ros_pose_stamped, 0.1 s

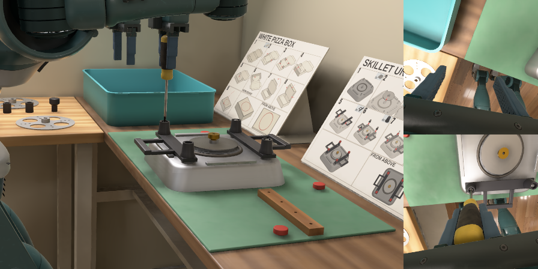R 398 33 1038, 0 0 -100, -2 -100 0, 29. L 400 296 1011, 1 -1 -100, 0 -100 1, 80. Base. Camera -233 -1226 1241, 49 84 -25, 87 -49 6
right_pose: {position: {x: 0.3978, y: 0.0328, z: 1.0385}, orientation: {x: 1.000, y: -0.010, z: 0.002, w: 0.001}}
right_gripper: {position: 0.0288}
left_pose: {position: {x: 0.4005, y: 0.2957, z: 1.0106}, orientation: {x: 1.000, y: -0.002, z: 0.007, w: 0.004}}
left_gripper: {position: 0.0803}
base: {forward: 0.0000, left: 0.0000, turn_left: 0.000}

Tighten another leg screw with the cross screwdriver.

right_pose: {position: {x: 0.3978, y: 0.0329, z: 1.0355}, orientation: {x: 0.978, y: -0.209, z: 0.001, w: 0.001}}
right_gripper: {position: 0.0001}
left_pose: {position: {x: 0.4007, y: 0.2958, z: 1.0106}, orientation: {x: 1.000, y: -0.002, z: 0.006, w: 0.004}}
base: {forward: 0.0000, left: -0.0001, turn_left: -0.001}
